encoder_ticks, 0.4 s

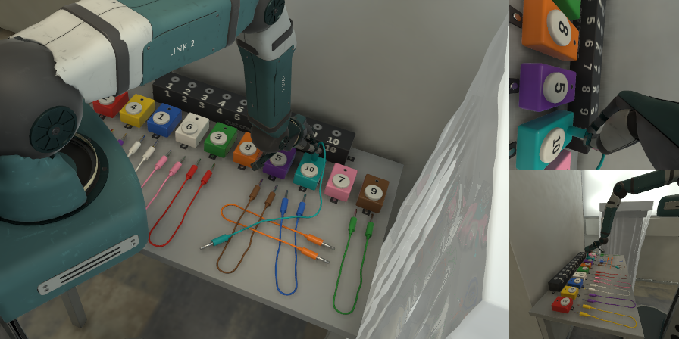R joints -13 87 81 -45 -59, 674 120 800, 60 -39 -70, 56 83 1, 0, tips 13 39 124, 16 56 127, 6 44 64. Torso joints 832. Base. Camera -12 -411 1653, 46 48 -75, 79 -60 9
1901,3041,2969,1541,1381,0,13,39,124,16,56,127,6,44,64,832,0,0,2048

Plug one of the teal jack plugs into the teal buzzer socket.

1901,3028,2986,1547,1381,12,16,26,124,15,68,126,6,44,71,831,0,0,2048
